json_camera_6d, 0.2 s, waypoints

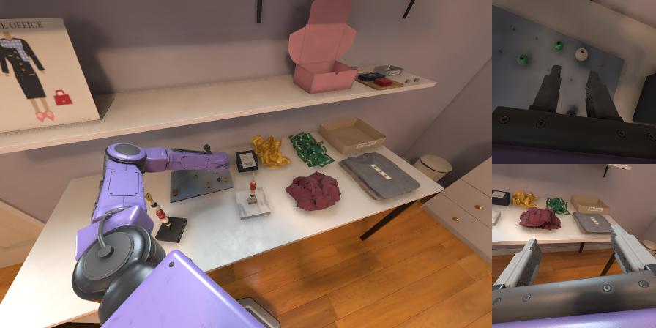R 530 355 189, 3 -62 79, 92 -28 -26, 94. L -186 9 902, -36 8 93, 86 -35 36, 36. Head 34 45. Camera 1544, 0 -71 -71
{"right": {"position": [0.530, 0.355, 0.189], "rotation": [-0.382, -0.735, -0.560, 0.924, -0.284, -0.258], "gripper": 0.094}, "left": {"position": [-0.186, 0.009, 0.902], "rotation": [-0.356, -0.933, -0.052, 0.864, -0.350, 0.362], "gripper": 0.036}, "head": [0.593, 0.785]}

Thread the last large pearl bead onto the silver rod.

{"right": {"position": [0.530, 0.355, 0.189], "rotation": [-0.382, -0.734, -0.561, 0.924, -0.284, -0.257], "gripper": 0.094}, "left": {"position": [-0.202, -0.010, 0.957], "rotation": [-0.380, -0.922, -0.074, 0.844, -0.378, 0.380], "gripper": 0.036}, "head": [0.592, 0.785]}
